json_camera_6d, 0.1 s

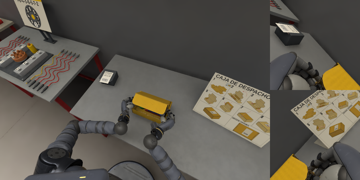R 191 132 817, 5 -61 79, 100 -3 -9, 1, tips 15 40 124, 23 58 127, 4 56 124, -13 64 121, -28 53 109. L 2 68 881, 74 -36 57, 65 60 -47, 1, tips 15 -41 124, 22 -58 126, 4 -55 123, -13 -64 121, -27 -54 109. Base. Camera 1702, -8 -55 -83
{"right": {"position": [0.191, 0.132, 0.817], "rotation": [-0.077, -0.794, -0.603, 0.996, -0.031, -0.087], "gripper": 0.001, "thumb": [0.015, 0.040, 0.124], "index": [0.023, 0.058, 0.127], "middle": [0.004, 0.056, 0.124], "ring": [-0.013, 0.064, 0.121], "little": [-0.028, 0.053, 0.109]}, "left": {"position": [0.002, 0.068, 0.881], "rotation": [0.178, -0.714, -0.677, 0.648, 0.603, -0.465], "gripper": 0.001, "thumb": [0.015, -0.041, 0.124], "index": [0.022, -0.058, 0.126], "middle": [0.004, -0.055, 0.123], "ring": [-0.013, -0.064, 0.121], "little": [-0.027, -0.054, 0.109]}, "base": [0.000, 0.000, 0.000]}

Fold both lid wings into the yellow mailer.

{"right": {"position": [0.188, 0.140, 0.826], "rotation": [-0.081, -0.802, -0.592, 0.996, -0.045, -0.075], "gripper": 0.000, "thumb": [0.016, 0.053, 0.119], "index": [0.020, 0.042, 0.121], "middle": [0.004, 0.055, 0.123], "ring": [-0.013, 0.064, 0.121], "little": [-0.028, 0.053, 0.109]}, "left": {"position": [0.005, 0.077, 0.888], "rotation": [0.189, -0.715, -0.673, 0.636, 0.611, -0.471], "gripper": 0.000, "thumb": [0.016, -0.052, 0.120], "index": [0.020, -0.045, 0.122], "middle": [0.004, -0.054, 0.123], "ring": [-0.013, -0.064, 0.121], "little": [-0.027, -0.054, 0.109]}, "base": [0.000, 0.000, 0.000]}
